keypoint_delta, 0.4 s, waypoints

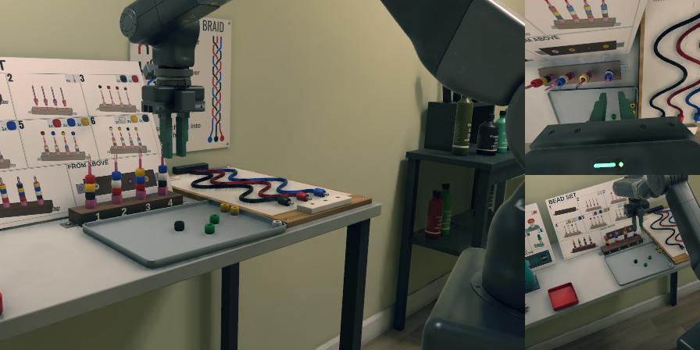R -161 157 955, 0 100 0, 70 0 71, 21. Camera 272, 1 20 98, 100 -3 0

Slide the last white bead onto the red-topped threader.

R632532420500501499500501499
